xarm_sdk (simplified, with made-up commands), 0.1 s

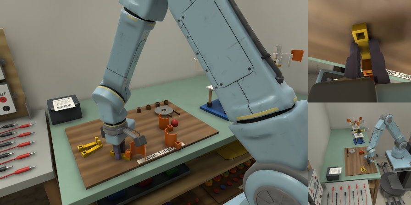R 445 158 22, -1 0 -100, 60 -80 -1, 14. Base. Camera -38 291 417, 80 -43 -42, -48 -87 -3
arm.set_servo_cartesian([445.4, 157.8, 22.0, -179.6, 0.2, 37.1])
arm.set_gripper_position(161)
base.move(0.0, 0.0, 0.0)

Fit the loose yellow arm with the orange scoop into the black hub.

arm.set_servo_cartesian([445.6, 157.5, 22.0, -179.6, 0.1, 37.1])
arm.set_gripper_position(72)
base.move(0.1, -0.2, 0.0)
